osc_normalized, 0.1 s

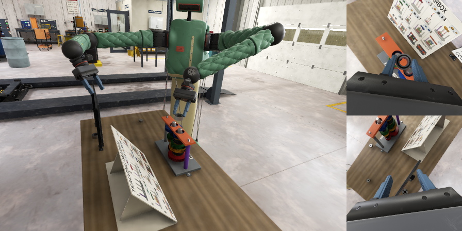R 899 -360 1093, 10 53 -84, 98 -18 0, 65. L 887 59 1013, 60 -16 -78, -27 -96 -1, 41. Base. Camera 1712 136 1395, -89 -12 -43, -16 99 6

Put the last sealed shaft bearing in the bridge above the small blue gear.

[-0.006, -0.134, -0.033, 0.055, -0.005, 0.083, -0.19, -0.041, -0.050, -0.046, 0.000, 0.000, 0.000, 0.45, 0.000, 0.000, 0.000]
